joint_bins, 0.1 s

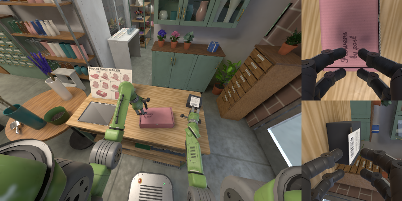R joints 5 -26 37 80 -29 -26 43, 609 -297 100, 91 -30 -29, 28 -8 96, 26, tips 18 -21 146, 18 21 147, -18 21 147, -18 -21 147. L joints -4 -20 87 44 63 -128 56, 523 96 166, 13 -30 -94, -99 -4 -13, 17, tips 18 17 146, 18 -16 146, -18 -17 146, -18 16 147. Torso joints 786. Base. Camera 110 7 769, 65 6 -76, 9 -100 0

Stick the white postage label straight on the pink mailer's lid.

127 131 122 130 117 130 139 53 128 128 128 128 128 128 128 128 128 128 128 128 128 128 128 128 128 128 128 35 128 128 128 128 128 128 128 128 128 128 128 128 128 128 128 128
